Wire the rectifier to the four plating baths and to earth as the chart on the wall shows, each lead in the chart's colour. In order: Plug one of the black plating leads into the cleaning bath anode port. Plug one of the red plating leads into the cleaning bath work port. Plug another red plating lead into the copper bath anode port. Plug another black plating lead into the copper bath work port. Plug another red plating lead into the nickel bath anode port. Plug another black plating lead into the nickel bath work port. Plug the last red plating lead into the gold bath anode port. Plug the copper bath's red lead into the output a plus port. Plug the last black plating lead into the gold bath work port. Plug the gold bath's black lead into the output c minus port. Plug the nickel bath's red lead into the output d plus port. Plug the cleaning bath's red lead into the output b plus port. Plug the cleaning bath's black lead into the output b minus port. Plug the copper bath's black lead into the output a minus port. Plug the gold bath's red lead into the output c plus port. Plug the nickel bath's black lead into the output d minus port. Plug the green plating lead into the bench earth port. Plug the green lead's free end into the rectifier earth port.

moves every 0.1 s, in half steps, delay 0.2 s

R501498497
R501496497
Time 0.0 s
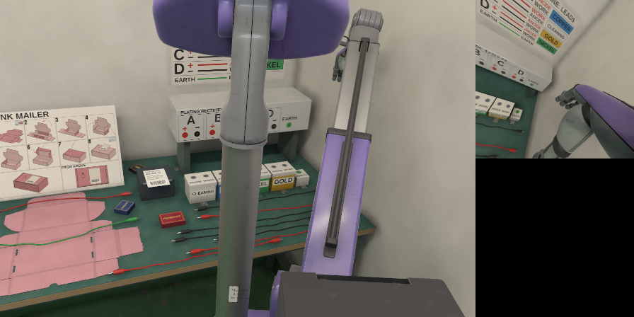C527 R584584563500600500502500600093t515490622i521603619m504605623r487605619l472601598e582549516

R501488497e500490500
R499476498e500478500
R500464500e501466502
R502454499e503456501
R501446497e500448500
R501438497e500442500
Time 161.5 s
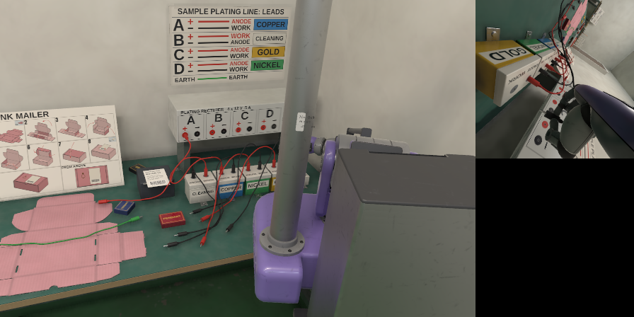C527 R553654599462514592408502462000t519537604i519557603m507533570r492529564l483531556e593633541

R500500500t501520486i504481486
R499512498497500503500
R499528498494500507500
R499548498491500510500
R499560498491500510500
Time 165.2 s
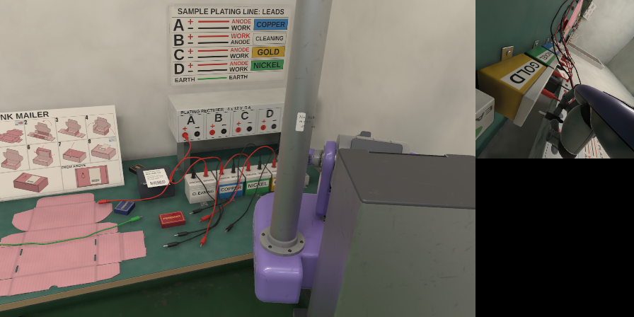C527 R553666599461518591408493462000t516537605i520556603m507533570r492529564l483531556e593644543

R503516497495500504500
R502514499
R502512499
hold
hold
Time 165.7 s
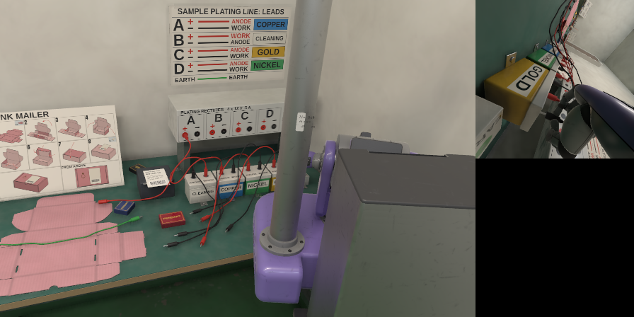C527 R553670598461520590408488462000t516537605i520556603m507533570r492529564l483531556e594648543

hold
R500498500497500497500
R501498502495500493500
hold
R500498500
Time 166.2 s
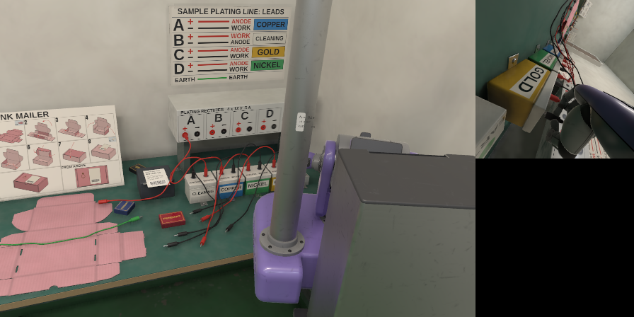C527 R553670598461522589408490463000t516537605i520556603m507533570r492529564l483531556e593647543

hold
hold
hold
R502504499499500503500t504522483i504481484
R502508499498500505500t505523483
R502512499497500508500
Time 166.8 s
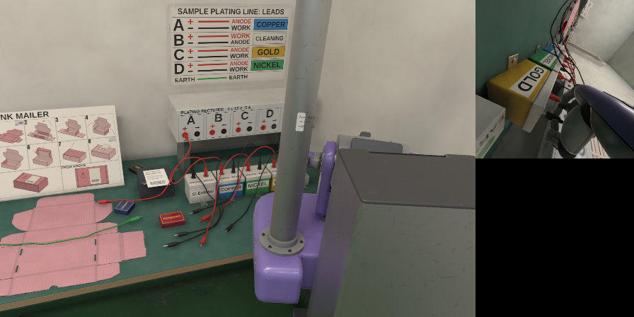C527 R553670599461523589408490463000t516537605i520556603m507533570r492529564l483531556e593646543

R502514499497500508500
R502516499497500508500
R501518497497500508500
R500520500495500508500
R500522500497500508500
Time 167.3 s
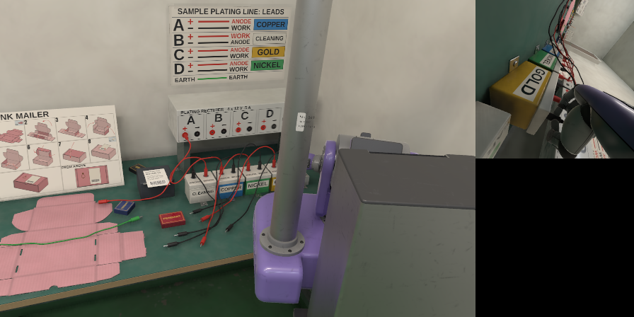C527 R553672598460523589409484463000t515537605i519556603m507533570r492529564l483531556e594650544

R501516502498500505500
hold
hold
R500508500t506517488i503485489
R500506500t502506497i501494497r500500499
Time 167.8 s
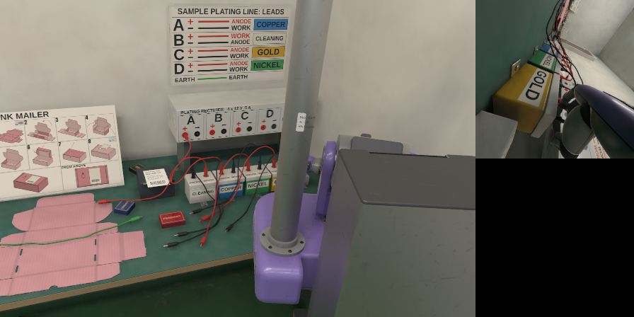C527 R553674598459523588409479464000t513537605i519556603m507533570r492529564l483531556e594652544

R500502500t500499500i500501500r500499500l501500500
R500498500r499500500l499500500
R500494500t501499499i500501500r500501500l499500500
R502494499t501499499i500501500r500501500l500500501
Rt501497499i500503501l501500500
R503496497t501493500i499507501m500500505r500500503l501500504
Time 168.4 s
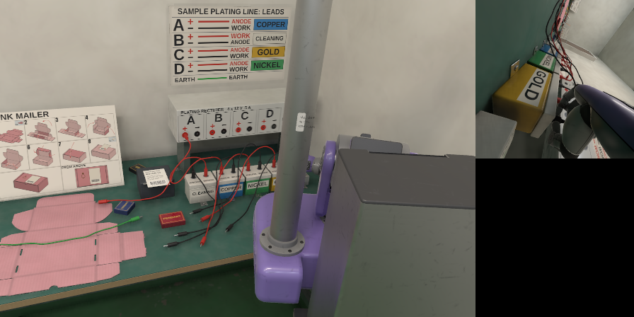C527 R553674598459523588409479464000t513535605i519559603m507533570r492529564l482531556e594652544

R505496492t503493501i498508501m500501510r499501505l500500504
R507492484t504497500i499504501m500502511r499501509l500500509
R511486472t503501499m500503510r499501506
R513478461t502502499i500499500m500502507r500502504l500501508
R505476447502498499500r500501503l500501506
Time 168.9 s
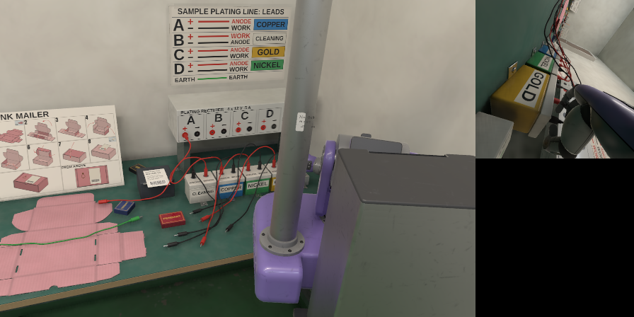C527 R554672596459523588409479464006t516529605i518566605m507534581r492530573l482531564e595650541

R493476438m499501503r500501503
R483484445
R481492458r500500501l500501502
R488498479r500499501
R495500491
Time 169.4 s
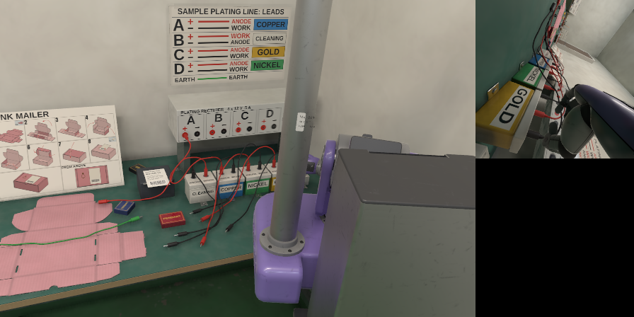C527 R552668583459523588409480463005t517531604i518565605m506536586r492532577l482532570e594646529

hold
hold
hold
B496500500
B483502500
B468505500
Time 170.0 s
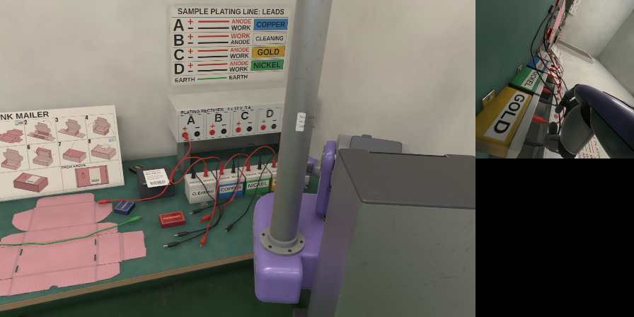C527 R552668582459523588410479463005t517531604i518565605m506536586r492531578l482532570e593646528

B457506500
R500496496 B456506500
B464505500
B480503500
hold
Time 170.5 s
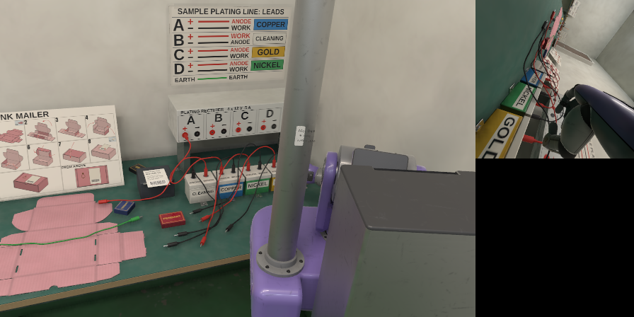C527 R549668564458522588410479463005t517531604i518565605m506536586r492531578l482532570e590646509

hold
hold
hold
hold
hold
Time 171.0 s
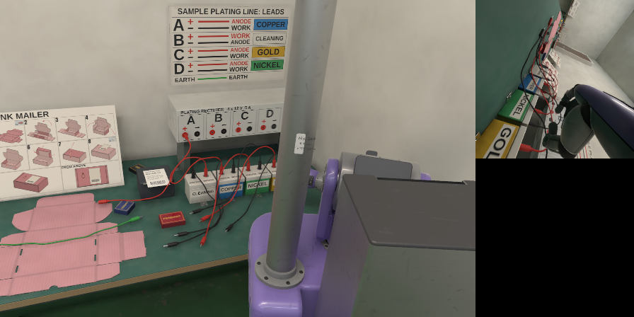C527 R549668561459523588410479463005t517531604i518565605m506536586r492531578l482532570e590646508

R499500498507498495500
R499502496513496489500
R495504493525494477500
R492504490535492469500
R489506487546488463500
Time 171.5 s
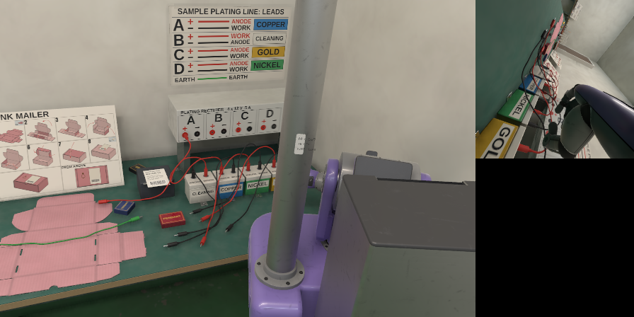C527 R548668561458520589409486460005t517531604i518565605m506536586r492531578l482532570e589645507

R489508487552484458500
R489508487557482454500
R489506487557482454500
R489506487557480454500
R489508487557478454500
